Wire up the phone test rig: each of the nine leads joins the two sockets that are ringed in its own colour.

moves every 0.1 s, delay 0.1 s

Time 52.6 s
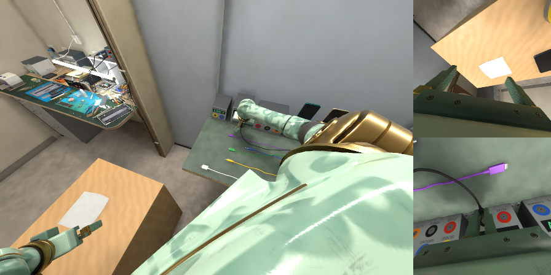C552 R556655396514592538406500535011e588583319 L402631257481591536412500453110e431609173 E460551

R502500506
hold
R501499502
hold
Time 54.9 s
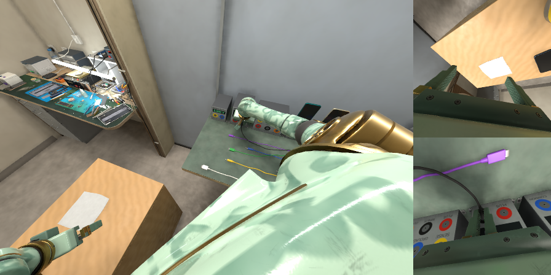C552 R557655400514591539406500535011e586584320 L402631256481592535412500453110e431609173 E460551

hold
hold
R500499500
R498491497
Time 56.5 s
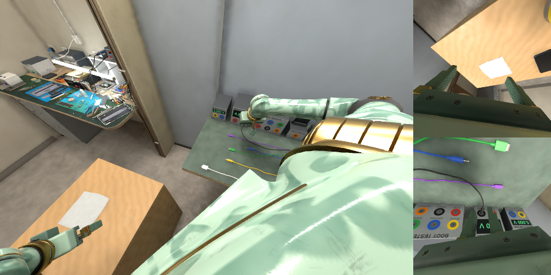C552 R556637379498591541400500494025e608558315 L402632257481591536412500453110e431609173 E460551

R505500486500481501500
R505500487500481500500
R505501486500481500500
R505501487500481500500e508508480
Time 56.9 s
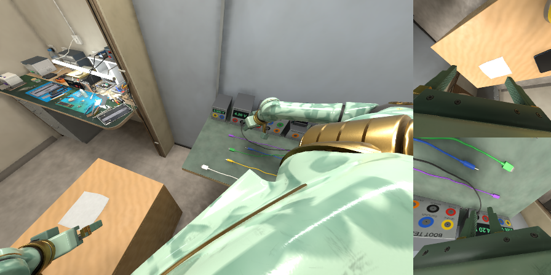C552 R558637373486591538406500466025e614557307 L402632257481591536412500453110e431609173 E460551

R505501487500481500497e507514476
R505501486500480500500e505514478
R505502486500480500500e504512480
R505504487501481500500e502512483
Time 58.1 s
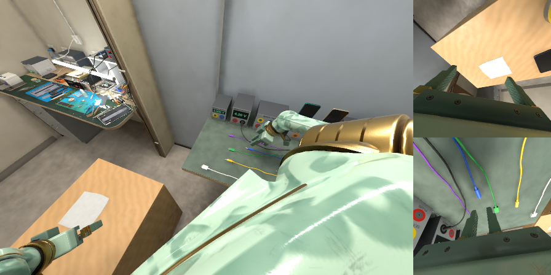C552 R564650358462591516460499409022e616570292 L402632257481591536412500453110e431609173 E460551

R500511500500498500500
hold
hold
hold
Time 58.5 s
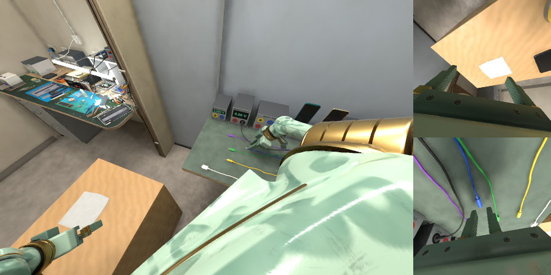C552 R564657358461591514465500406022e613574293 L402632257481591536412500453110e431609173 E460551

R500500500
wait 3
R503509501
R505519502
R504521502
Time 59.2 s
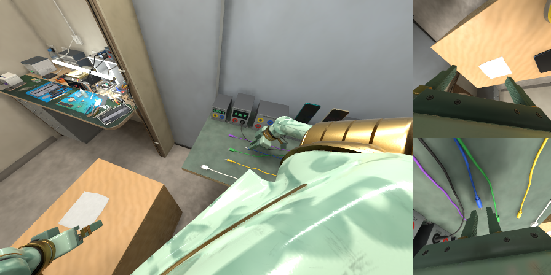C552 R564658358462591514465500406022e613575293 L402632257481591536412500453110e431609173 E460551

R502515501
R501508500
hold
hold
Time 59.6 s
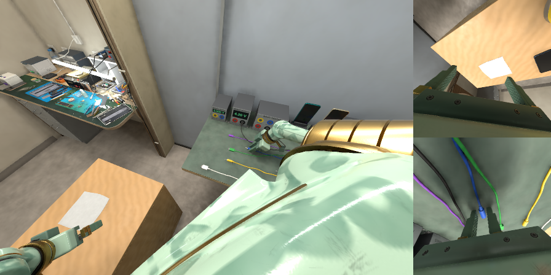C552 R565664359461591514465500406022e610579293 L402632257481591536412500453110e431609173 E460551

R500502500500500499496
hold
hold
hold
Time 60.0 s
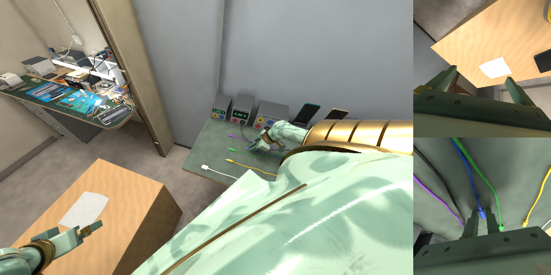C551 R565664359462591514465500406018e610579294 L402632257481591536412500453110e431609174 E460551

hold
R500502500500500500482
hold
hold
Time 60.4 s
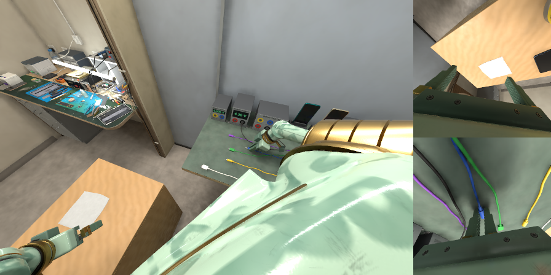C551 R565664359462591514465500406010e610579294 L402632257481591536412500453110e431609174 E460551

hold
R501496500500501500500
R501484501500504500500
R500469501500506500500
R499458500500508500500
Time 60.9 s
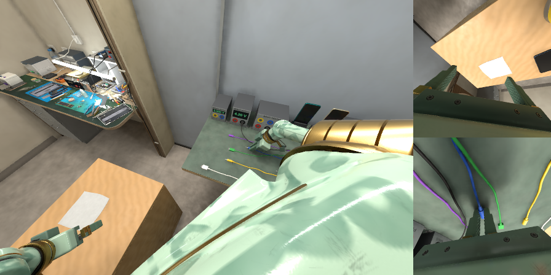C552 R565662359462591515462500407010e612576293 L402632257481592536412500453110e431609173 E460551

R495455502500511501500e514477494
R491457507500514501500e508483500
R486465513499517500500e503488507
R482476517499518500500
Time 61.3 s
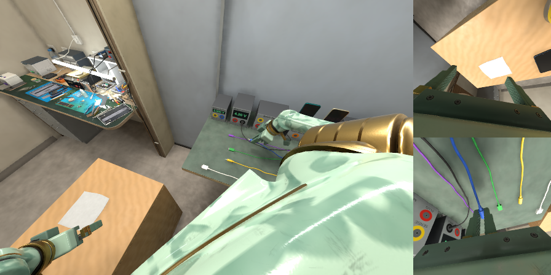C552 R564644361465591521448500414010e617567292 L402631257481591536412500453110e431609173 E460551

R479486520500519500500
R477493521500519500500
R477497522500519500500
R477498522500519500500
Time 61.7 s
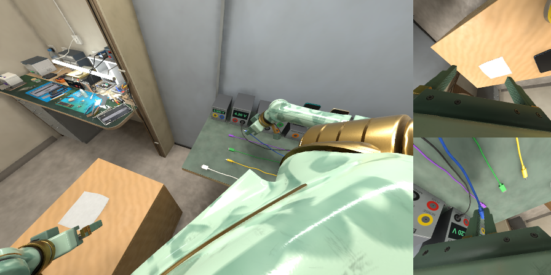C552 R555637368472591529428500431010e615565300 L402632257481591536412500453110e431609173 E460551

R478498522500519500500e482504528
R479499522500519500500e479512523
R478499522500520500500
R477498522501519500500
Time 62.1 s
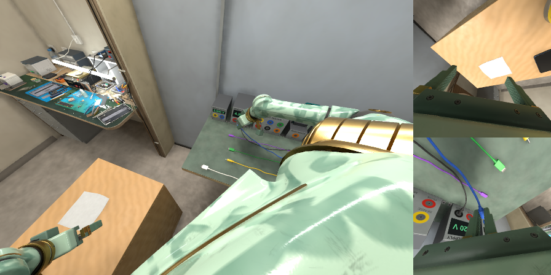C552 R546637378481592536412500453010e607566312 L402631257481591536412500453110e431609173 E460551

R477498523501519500500
R477499522501519501500
R476499522500519501500
R476499522500519500500
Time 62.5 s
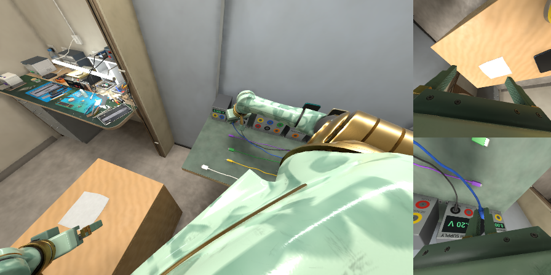C552 R536637387492591540402500480010e594578318 L402632257481592535412500453110e431609173 E460551

R476499521501519500500
R477500521501519500500
R479506521501519500500
R482515521501518500500
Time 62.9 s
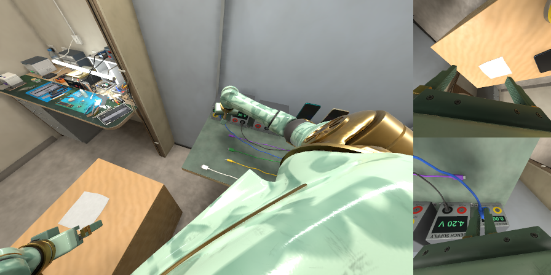C552 R526637396503591540400500507010e576586324 L402632257481592535412500453110e431609173 E460551

R488524518501516500500
R495531513500512501500
R501534510500508501500
R505532509501506500500
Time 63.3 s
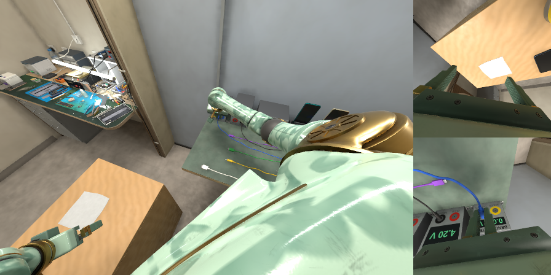C552 R520646403512591538405500530010e559589327 L402632257481592536412500453110e431609173 E460551

R506522509
R504511507
R503503504500500501500
hold
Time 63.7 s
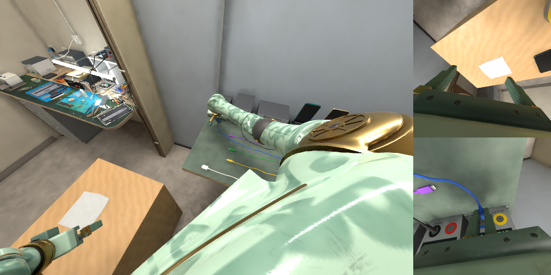C552 R522656407515591538406500535010e553589328 L402632257481592536412500453110e431609173 E460551

hold
hold
hold
hold
R502500500
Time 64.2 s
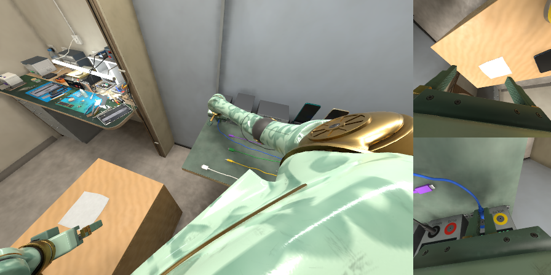C552 R522656407514591538406500535010e553589328 L402632257481592536412500453110e431609173 E460551

R505499500
R506499501
R505499502
R504499504
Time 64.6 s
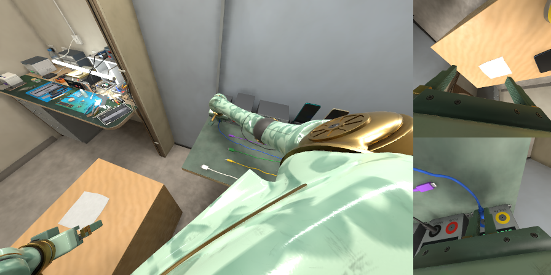C552 R523656408514591538406500535010e554589328 L402632257481591536412500453110e431609173 E460551

R503499505
R502499505
R502500505
hold
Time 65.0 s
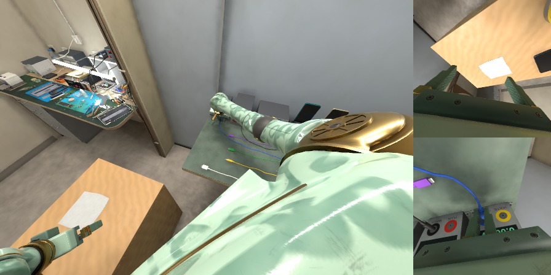C552 R524656410514591538406500535010e554588329 L402632257481591536412500453110e431609173 E460551

hold
hold
R502500503
R504500507
R504500509
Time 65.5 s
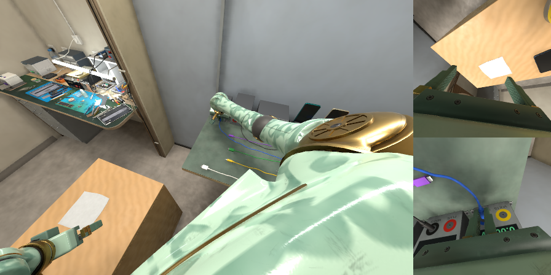C552 R525656411514591538406500535010e553587330 L402632257481591536412500453110e431609173 E460551

R505501509
R504501507
R504501507
R504501507502501499500
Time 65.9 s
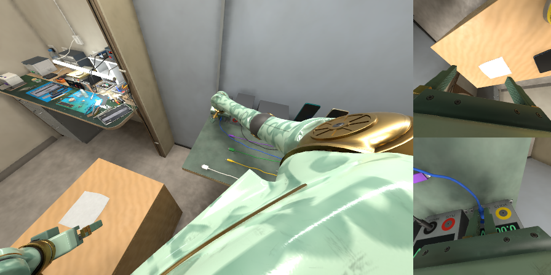C551 R525656413513592537406500535010e551586332 L402632257481591536412500453110e431609174 E460551

hold
hold
R502500502
R500500499
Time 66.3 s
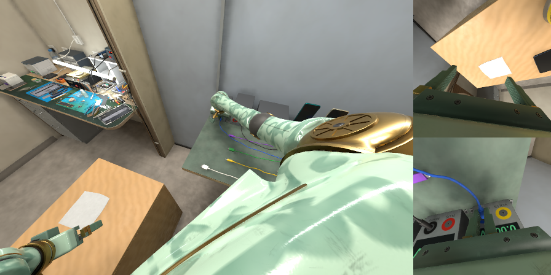C551 R525656413514592537406500535010e551586332 L402632257481591536412500453110e431609174 E460551

R500500498
R500500498500500500500
hold
hold
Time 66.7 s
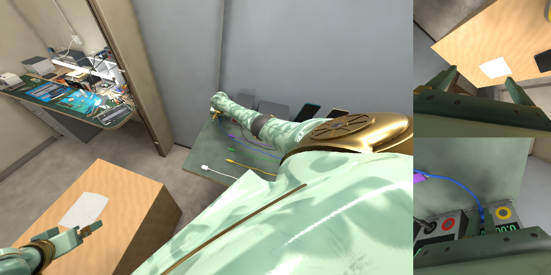C552 R525656412514591539406500535010e552587330 L402632257481592536412500453110e431609173 E460551

R500500498500500500515
hold
hold
hold
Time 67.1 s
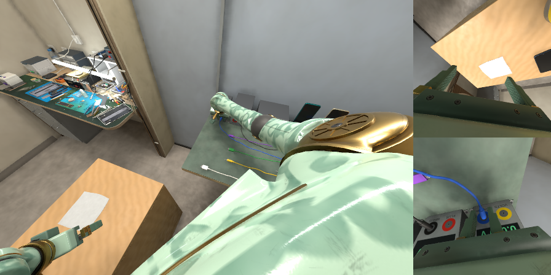C552 R525656411514591539406500535025e552587330 L402632257481591536412500453110e431609173 E460551

R500498499
R498491496
R497482492
R495473485
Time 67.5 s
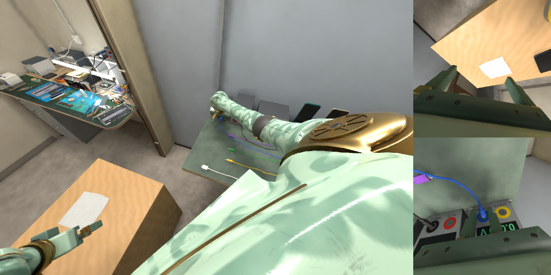C552 R525654410514591539406500535025e553587329 L402632257481592536412500453110e431609173 E460551

R494467479e521503495
R500467472499502500500
R512470468499505500500
R530481470499510500500
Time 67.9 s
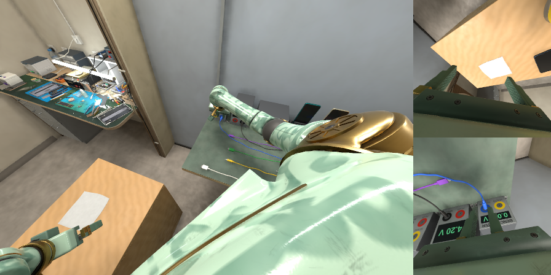C552 R524640401515591538407499537025e562589327 L402632257481592536412500453110e431609173 E460551

R545491474499513500500
R552498478499514500500
R554500479499515499500
R554500480499515499500
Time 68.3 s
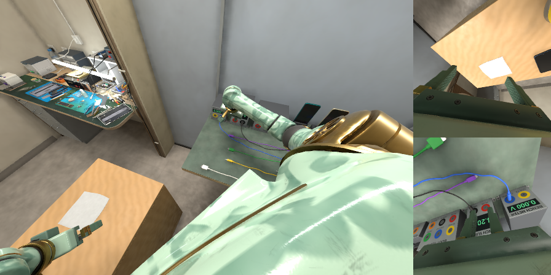C552 R542637391521591535415499553025e578589320 L402632257481591536412500453110e431609173 E460551

R554500480500515500500
R555501480500515500500
R554501479499515500500
R554500480499515500500
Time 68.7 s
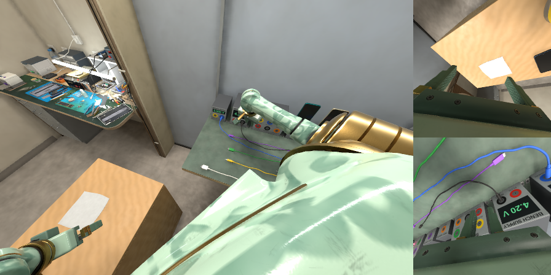C552 R565637383528591530428499570025e593586312 L402632257481591536412500453110e431609173 E460551

R553500480499515500497
R554501480500515499500
R554501480500515499500
R554501480500515500500
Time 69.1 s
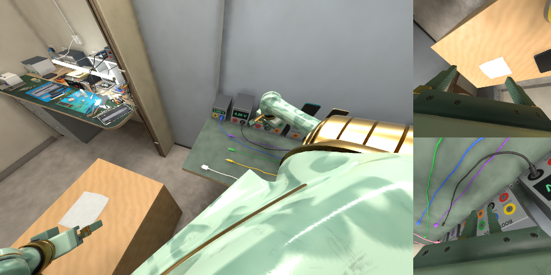C552 R587637374534591523445499583022e604581301 L402632257481591536412500453110e431609173 E460551

R554501479500515500500
R555501479500515500500
R555500480499515499500
R554500480499515499500
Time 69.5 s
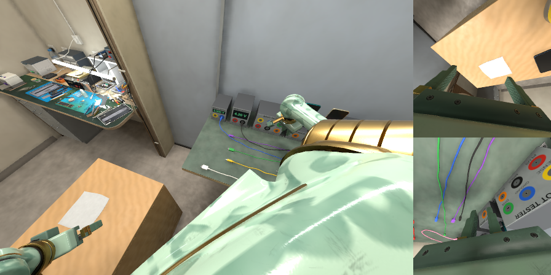C552 R610637366537592515464499593022e610581290 L402632257481591536412500453110e431609173 E460551

R553501480500514499500
R554501479500514500500
R553501479500515500500
R551504481500515499500
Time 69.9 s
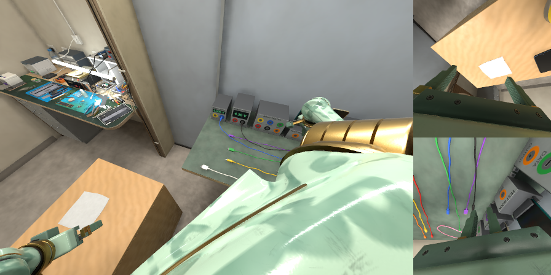C552 R633637357540592507484500599022e612580283 L402632257481591536412500453110e431609173 E460551

R549510483500516499500
R539522487500515500500
R527533493500514500500
R513539498500511499500
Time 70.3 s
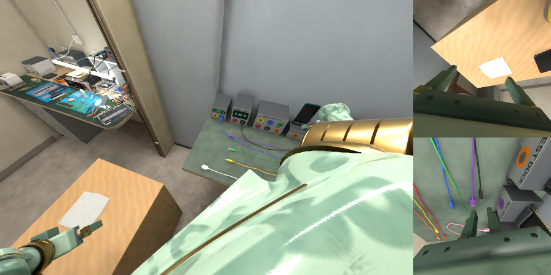C552 R651643350540592498506500600022e612580283 L402632257481591536412500453110e431609173 E460551

R504537501500509499500
R500525502
R500512501
hold
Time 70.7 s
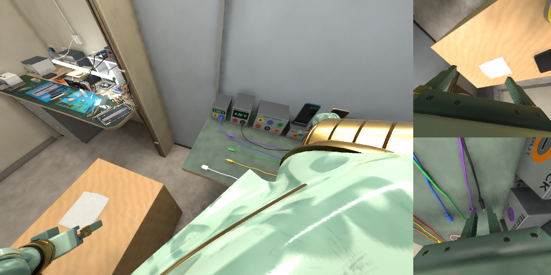C552 R653656350540591493516500599022e608583290 L402632257481592536412500453110e431609173 E460551

R499501500
hold
hold
hold
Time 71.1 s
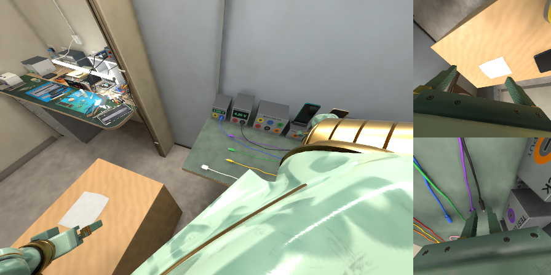C552 R653657350540591493516500599022e608584290 L402632257481591536412500453110e431609173 E460551

hold
R502509501500501500500
R504519501
R504519501500501499500
R502513500
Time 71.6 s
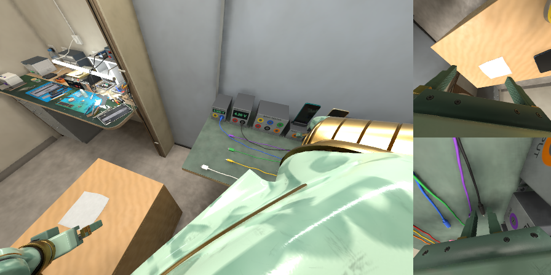C552 R654662351540591493517501599022e606584293 L402632257481591536412500453110e431609173 E460551

R500506500
hold
R500502500501500501494
hold
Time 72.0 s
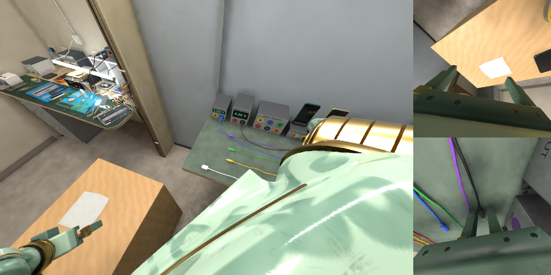C552 R654664351541591493517500599023e604585295 L402632257481591536412500453110e431609174 E460551

hold
R500502501500500500500
hold
R500502500500500500483
